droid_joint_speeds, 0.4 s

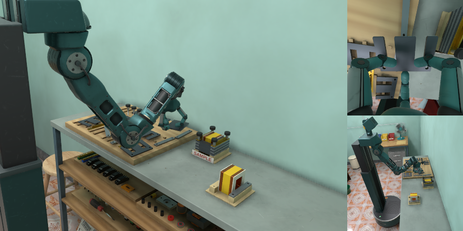R joints 2 28 108 44 -112 122, 528 55 102, 16 1 -99, -20 -98 -4, 34, tips 0 -29 137, 26 15 137, -14 8 136. Torso joints 664. Base. Camera -315 -943 665, 61 71 -36, 77 -64 5

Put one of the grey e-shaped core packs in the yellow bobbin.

[0.50, -0.17, 0.49, -0.29, 0.02, 0.76, 0.87, 0.000, 0.006, -0.005, -0.006, -0.002, -0.005, 0.005, -0.003, -0.004, 0.000, 0.000, 0.000, 0.000]
